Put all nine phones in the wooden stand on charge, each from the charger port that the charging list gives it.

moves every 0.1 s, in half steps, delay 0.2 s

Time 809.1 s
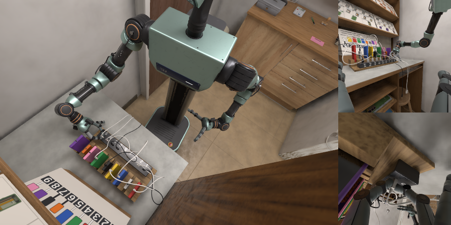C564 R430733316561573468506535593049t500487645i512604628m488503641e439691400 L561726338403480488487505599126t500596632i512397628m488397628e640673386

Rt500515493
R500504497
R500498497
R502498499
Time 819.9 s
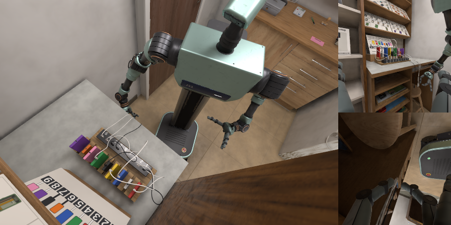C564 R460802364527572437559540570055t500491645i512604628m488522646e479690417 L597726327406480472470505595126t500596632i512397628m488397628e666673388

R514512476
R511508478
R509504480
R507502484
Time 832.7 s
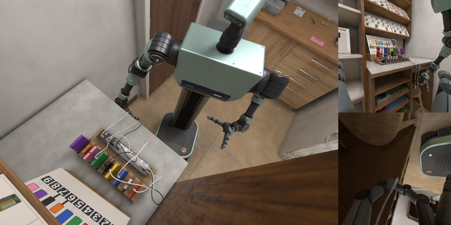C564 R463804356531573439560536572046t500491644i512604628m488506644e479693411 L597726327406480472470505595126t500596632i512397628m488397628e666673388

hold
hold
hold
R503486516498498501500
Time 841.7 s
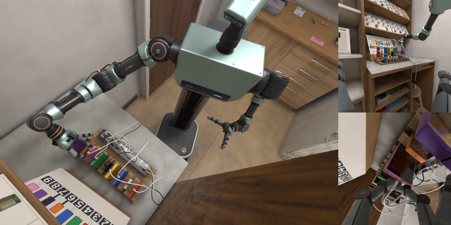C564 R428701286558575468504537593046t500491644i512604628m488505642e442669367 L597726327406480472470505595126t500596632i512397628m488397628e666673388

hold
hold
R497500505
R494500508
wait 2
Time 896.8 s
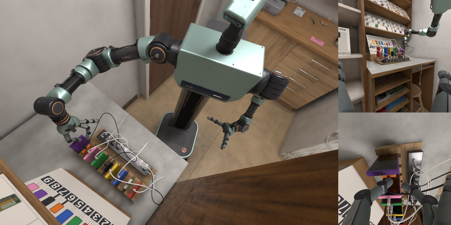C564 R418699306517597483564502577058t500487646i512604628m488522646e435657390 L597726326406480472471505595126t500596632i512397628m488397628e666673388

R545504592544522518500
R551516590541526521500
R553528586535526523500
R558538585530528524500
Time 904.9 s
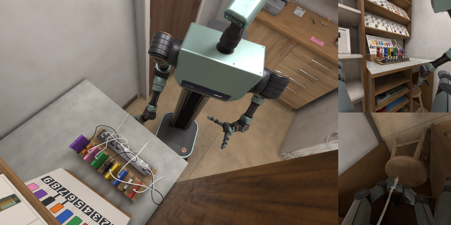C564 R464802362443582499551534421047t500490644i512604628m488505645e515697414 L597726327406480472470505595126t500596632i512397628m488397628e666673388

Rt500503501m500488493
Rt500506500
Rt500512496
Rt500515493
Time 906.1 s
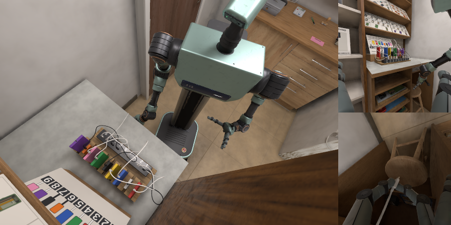C564 R463802362443582498552534422046t500492645i512604628m488507644e515697414 L597726327406480472470505595126t500596632i512397628m488397628e666673388

R488480536508450506500
R494478536508446506500
R503476534508444506500
R511476532511444507500
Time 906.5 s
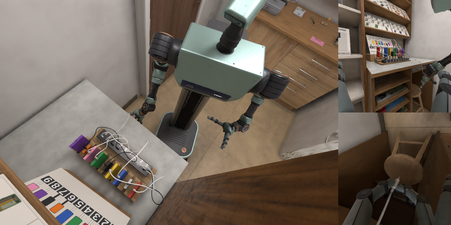C564 R461799369442580484573541445046t500493645i512604628m488507644e513691424 L597726327406480472471505595126t500596632i512397628m488397628e666673388

R514476530509448505500
R516480526507458502500
R515486518506468501500
R508492509504482502500
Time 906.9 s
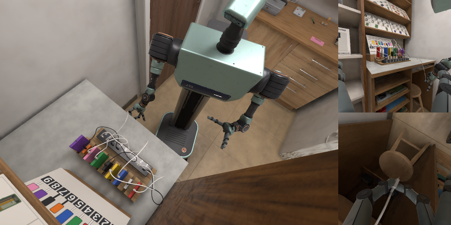C564 R463793376449579467586547481045t500493645i512604628m488507644e510682436 L597726327406480472470505595126t500596632i512397628m488397628e666673388

hold
hold
hold
R497502503502486496500
R491502508502470493500
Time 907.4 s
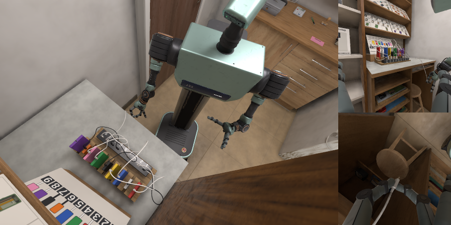C564 R465792378452580463587548492045t500493645i512604628m488507644e508679440 L597726327406480472470505595126t500596632i512397628m488397628e666673388

R485500513502458490500
R486496514503450487500
R487490519501446486500
R488486520501446486500
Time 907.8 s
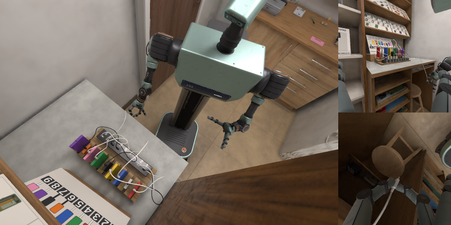C564 R464792379461582458589545506045t500493645i512604628m488507644e501676442 L597726327406480472470505595126t500596632i512397628m488397628e666673388

R489478522500446487500
R488472520498448486500
R492474515498458488500
R493478511498468491500
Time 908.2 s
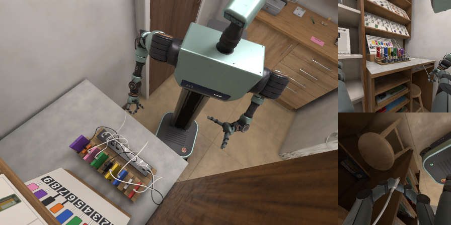C564 R462789384493585448581535546045t500493645i512604628m488507644e484668444 L597726327406480472471505595126t500596632i512397628m488397628e666673388

R497486505499484496500
R500494503500494497500
hold
hold
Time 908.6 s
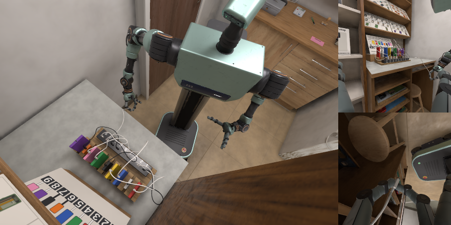C564 R461785386511584447570531564045t500493645i512604628m488507644e474663443 L597726327406480472470505595126t500596632i512397628m488397628e666673388

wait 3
R500500497
hold
hold
R502498499
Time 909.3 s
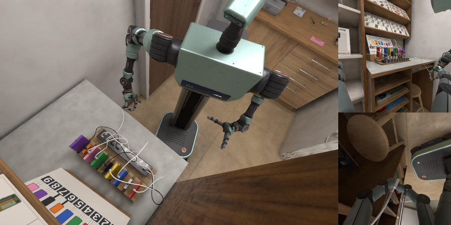C564 R461785387512584447570530564045t500493645i512604628m488507644e474663443 L597726327406480472470505595126t500596632i512397628m488397628e666673388

hold
R503496500498492501500
R507490502493476501500
R511482504487460500500
R514474504483448501500
R512464508477440501500
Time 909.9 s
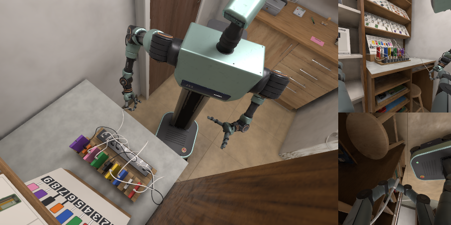C564 R462784387516583446565532569045t500493645i512604628m488507644e473663443 L597726327406480472470505595126t500596632i512397628m488397628e666673388

R507458512474438500500
R503448513470438501500
R499440514466440500500
R491430518463442497500
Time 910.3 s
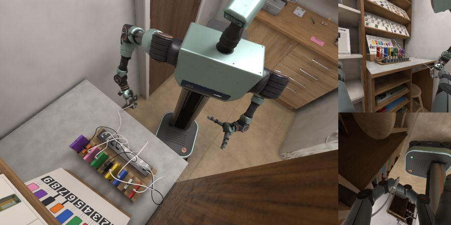C564 R465777389539574445531545584045t500493645i512604628m488507644e467660440 L597726327406480472470505595126t500596632i512397628m488397628e666673388

R484420518462442495500
R476408518465444493500
R467402514473448489500
R459402503483452486500
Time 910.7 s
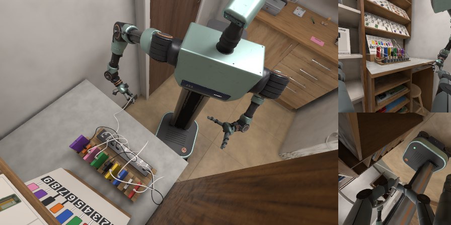C564 R464761393563560450495567574045t500493645i512604628m488507644e457654436 L597726327406480472470505595126t500596632i512397628m488397628e666673388

R447404487497458481500
R442416465512466483500
R438426445519474489500
R441436432523482496500
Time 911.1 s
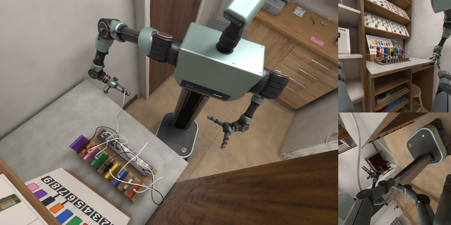C564 R455741394583547469479577560045t500493645i512604628m488507644e443644425 L597726327406480472470505595126t500596632i512397628m488397628e666673388

R440442425521488501500
R443446422517494504500
R443444422515498508500
R443444422515502511500
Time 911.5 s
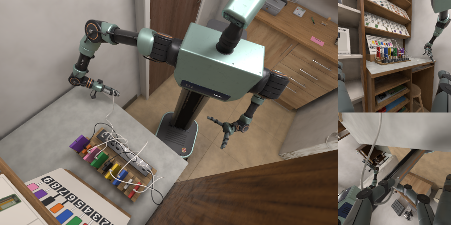C564 R443728383588546488473570566045t500493645i512604628m488507644e435639413 L597726327406480472470505595126t500596632i512397628m488397628e666673388

R448446421513508513500
R449442420512512514500
R453442422512514514500
R458442418510518515500
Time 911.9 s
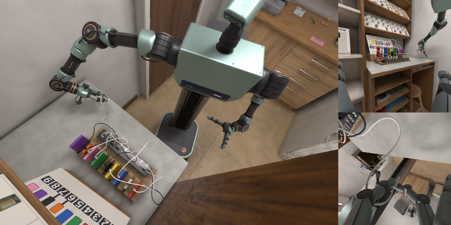C564 R429715364584554494468558575045t500493645i512604628m488507644e433640407 L597726327406480472470505595126t500596632i512397628m488397628e666673388

R462444417508520516500
R465444414508524516500
R472446406506530516500
R478450404503532516500
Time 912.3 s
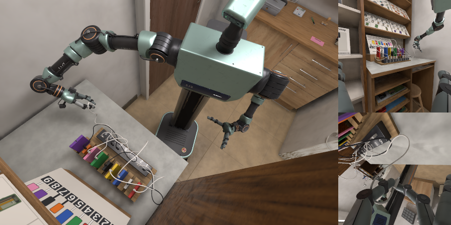C564 R418703347576564489471548583045t500493645i512604628m488507644e432642402 L597726327406480472470505595126t500596632i512397628m488397628e666673388

R485454403500534513500
R488462404498534510500
R487468397495532509500
R488486401492526506500
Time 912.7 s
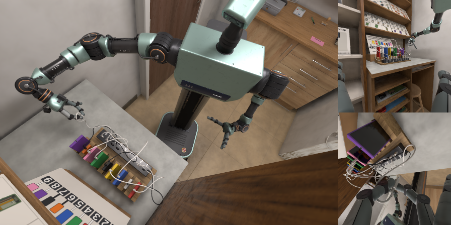C564 R412692326565572475486543589045t500493645i512604628m488507644e432646396 L597726327406480472470505595126t500596632i512397628m488397628e666673388

R490514410494520502500
R498536434
R503544463
R503534487
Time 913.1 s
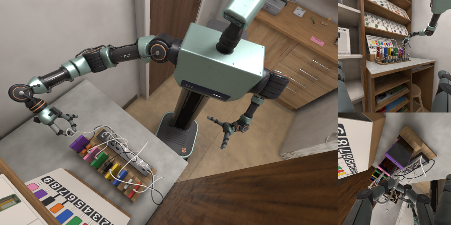C564 R409690305555574461502545589045t500493645i512604628m488507644e434655382 L597726327406480472470505595126t500596632i512397628m488397628e666673388

R503516500
hold
hold
R503498500
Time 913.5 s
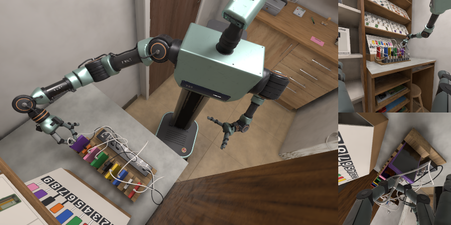C564 R409697299555573460503546589045t500493645i512604628m488507644e436660376 L597726327406480472470505595126t500596632i512397628m488397628e666673388

hold
hold
R503496503
hold
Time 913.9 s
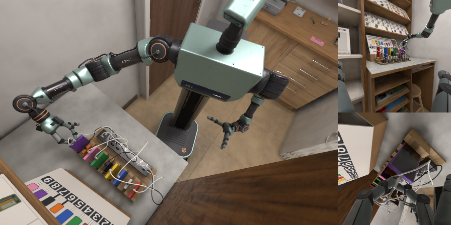C564 R409697300555574460503546589045t500493645i512604628m488507644e436660376 L597726327406480472470505595126t500596632i512397628m488397628e666673388

hold
hold
R498478504503508497500
R494458508505518496500
R486452514507522496500
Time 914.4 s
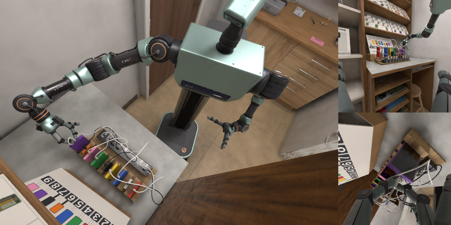C564 R409697300555574460503546589045t500493645i512604628m488507644e436660377 L597726327406480472470505595126t500596632i512397628m488397628e666673388

R477454519507522496500
R468460521506522495500
R462468524506520495500
R463478521505516496500
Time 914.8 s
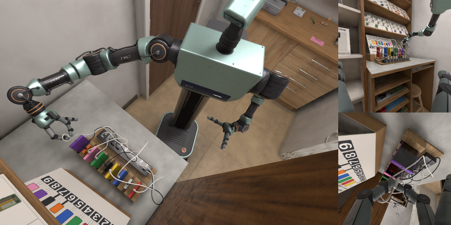C564 R406688302551574456518541589045t500493645i512604628m488507644e433654382 L597726327406480472471505595126t500596632i512397628m488397628e666673388

R467488520503510497500
R480494514502506499500
hold
hold
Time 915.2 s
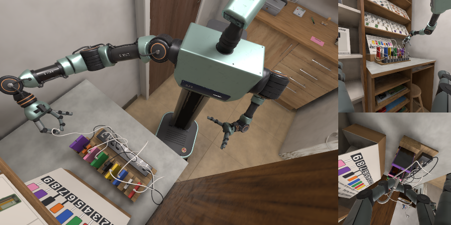C564 R398684306547574453529537588045t500493645i512604628m488507644e432650383 L597726327406480472470505595126t500596632i512397628m488397628e666673388

hold
R513500513497488503500
R523502525493474504500
R528502534491468505500
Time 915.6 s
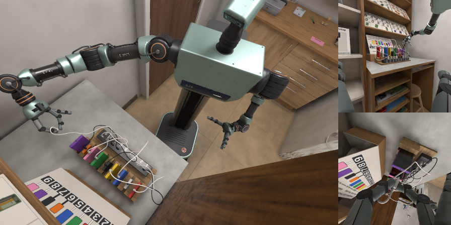C564 R397683308547574453530537588045t500493645i512604628m488507644e432650383 L597726327406480472470505595126t500596632i512397628m488397628e666673388

R535504536491466505500
R546506530496472501500
R555506519502480496500
R559504505503482497500
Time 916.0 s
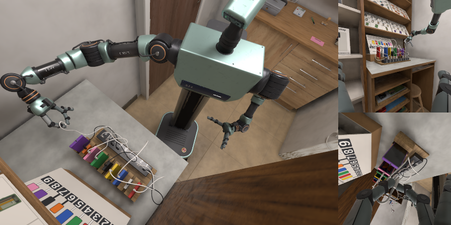C564 R403685315555573460507543590045t500493645i512604628m488507644e431648389 L597726327406480472471505595126t500596632i512397628m488397628e666673388

R556504490500484500500
R545504473496490501500
R533504462494498502500
R510504453497514503500
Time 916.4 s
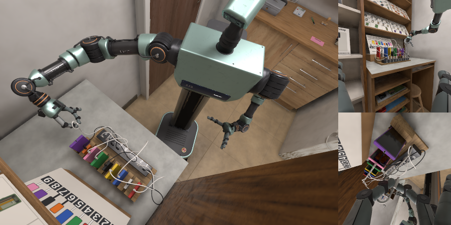C564 R414686315560573468498542591045t500493645i512604628m488507644e431646394 L597726327406480472470505595126t500596632i512397628m488397628e666673388

R490508451500526500500
R475516458500520500500
R470524470
R474528478
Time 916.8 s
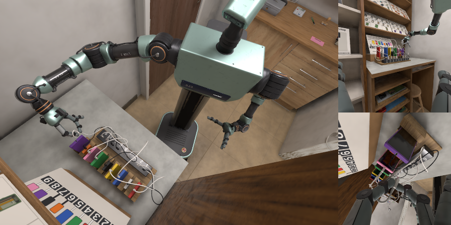C564 R416688306556573461505544590045t500493645i512604628m488507644e433652390 L597726327406480472470505595126t500596632i512397628m488397628e666673388

R483526486
R489524493
R496520498
R500512500
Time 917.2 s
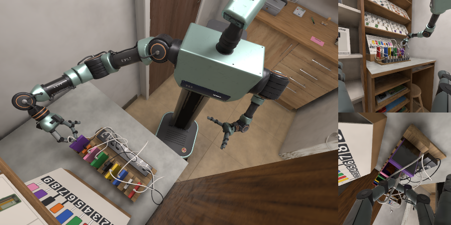C564 R410694300555573460507544589045t500493645i512604628m488507644e435659379 L597726327406480472470505595126t500596632i512397628m488397628e666673388

hold
hold
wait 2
R498498501497500500500
R497500503494498499500
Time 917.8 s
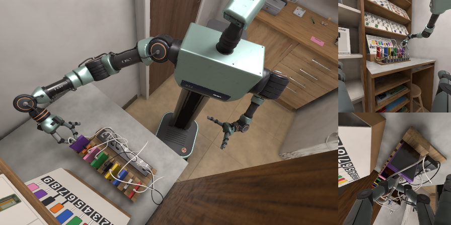C564 R409697300555573460507544589045t500493645i512604628m488507644e436660377 L597726327406480472470505595126t500596632i512397628m488397628e666673388

R498502501
R501504502499498498500
R503502500
hold
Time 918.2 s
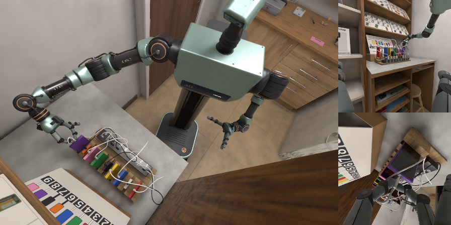C564 R409698300556572458506546588045t500493645i512604628m488507644e436660377 L597726327406480472470505595126t500596632i512397628m488397628e666673388

hold
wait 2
R504500502
R504502502
R503502500
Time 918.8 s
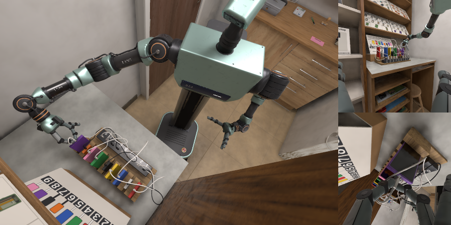C564 R409698300556571459506546588045t500493645i512604628m488507644e436660376 L597726327406480472470505595126t500596632i512397628m488397628e666673388

R503502500
R501504502
R501506502
R503506500
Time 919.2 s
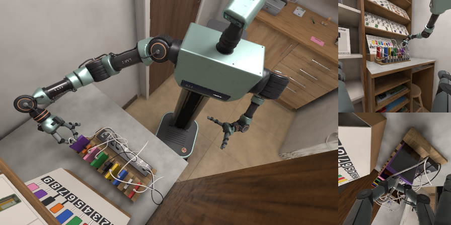C564 R409699300556571459506546588045t500493645i512604628m488507644e436660376 L597726327406480472470505595126t500596632i512397628m488397628e666673388

R503508500
R501510502
R501512502
R503512500
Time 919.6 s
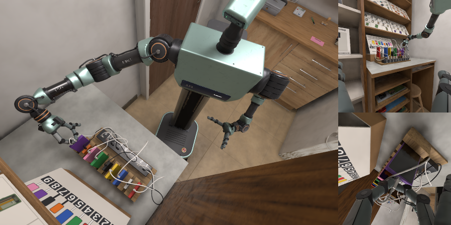C564 R409700300556571458506547588046t500492645i512604628m488506644e436661376 L597726327406480472470505595126t500596632i512397628m488397628e666673388

R503514500
R500514500
R500514500
R502514499
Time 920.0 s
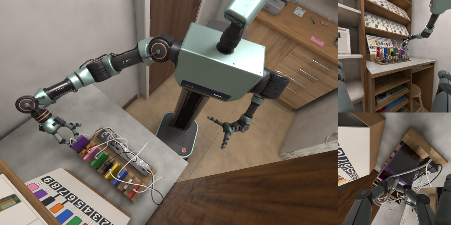C564 R409701300556571458506547588046t500492645i512604628m488506643e437661376 L597726327406480472470505595126t500596632i512397628m488397628e666673388

hold
R500512500
hold
hold
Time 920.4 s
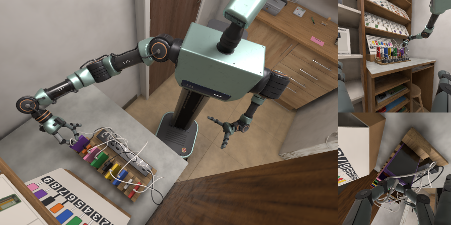C564 R409701300557571458506547588046t500491645i512604628m488506643e437661375 L597726327406480472470505595126t500596632i512397628m488397628e666673388

R500508500
R500502500
hold
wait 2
Rt500493500m500508501
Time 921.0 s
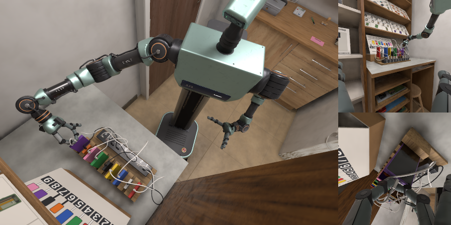C564 R409701300557571459506546588046t500491644i512604628m488506643e437661376 L597726327406480472470505595126t500596632i512397628m488397628e666673388

Rt500489500m500509499
Rt500487499
Rt500492500m500510500
Rt500501501m500514502
Rt500506501m500517504
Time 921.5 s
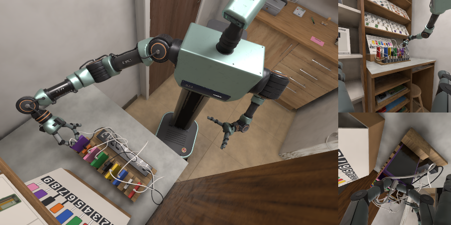C564 R409702300556571459506546588058t500482644i512604628m488511642e437661376 L597726327406480472470505595126t500596632i512397628m488397628e667673388

Rm500519505
Rt500504500m500519504
Rm500519504
Rm500518504
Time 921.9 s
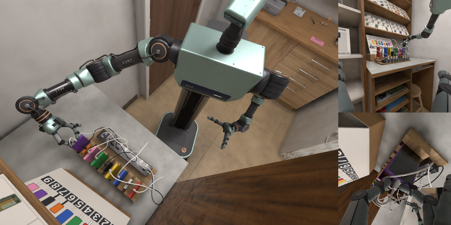C564 R409701300556571459506546588059t500484645i512604628m488518642e437661375 L597726327406480472470505595126t500596632i512397628m488397628e666673388

hold
Rm500515504
R500504503m500513504
R491486508498502501500m500512504
R483466517500506500500m500511504
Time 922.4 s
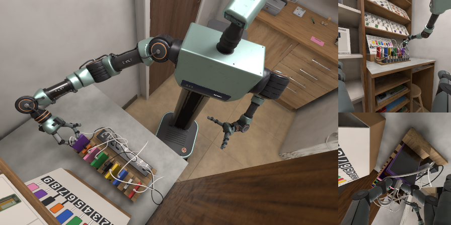C564 R409700300556571459506546588058t500486645i512604628m488520642e437661375 L597726327406480472470505595126t500596632i512397628m488397628e666673388

R475454536502512499500m500504503
R476452556502512496500m500495501
R498478572504502492500m500492500
R522508583505492488500
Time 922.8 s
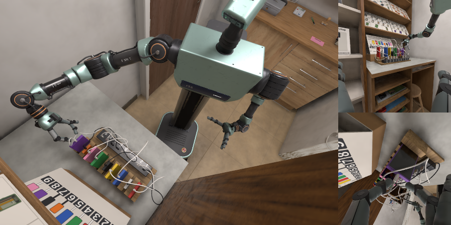C564 R405695304555572457511545588064t500486645i512604628m488531647e434657380 L597726327406480472470505595126t500596632i512397628m488397628e667673388

R536524584506484482500t500500501
R542528579506482479500
R548528577505484478500m500499500
R553524576504484473500
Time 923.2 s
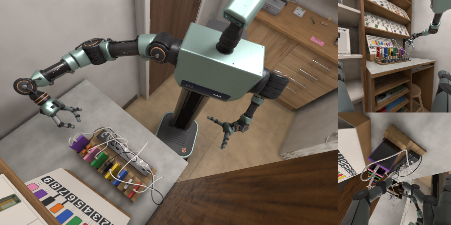C564 R408695321562568461511541590060t500486645i512604628m488524647e432649394 L597726327406480472471505595126t500596632i512397628m488397628e667673388

R554524572504488471500
R559524568503494469500
R561524567503498466500
R557522562504500468500
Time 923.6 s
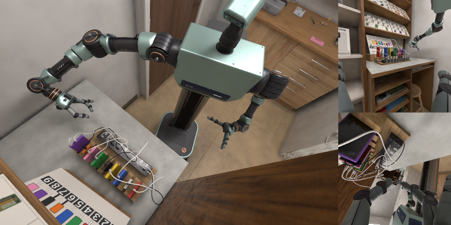C564 R419701337578555471509537593060t500486646i512604628m488523647e433645402 L597726327406480472470505595126t500596632i512397628m488397628e667673388

R545518551505500475500
R532510538504500483500
R518504522
hold
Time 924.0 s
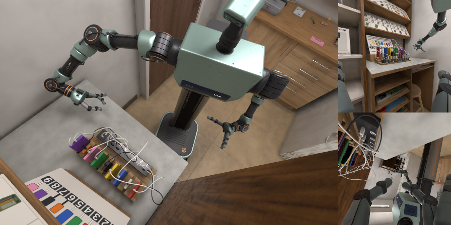C564 R431705350589537472517531593060t500486646i512604628m488523647e434643407 L597726327406480472470505595126t500596632i512397628m488397628e666673388

hold
hold
hold
R503498500
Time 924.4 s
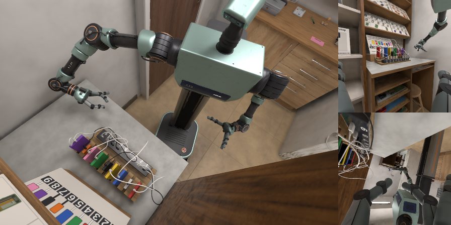C564 R433706353590534472518530594060t500486646i512604628m488523647e434642408 L597726327406480472470505595126t500596632i512397628m488397628e666673388

hold
hold
hold
hold
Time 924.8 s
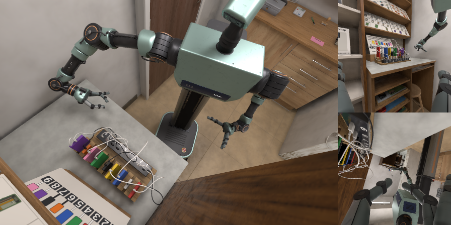C564 R433706353590534472518530594060t500486646i512604628m488523647e434642408 L597726327406480472470505595126t500596632i512397628m488397628e666673388

hold
hold
hold
hold
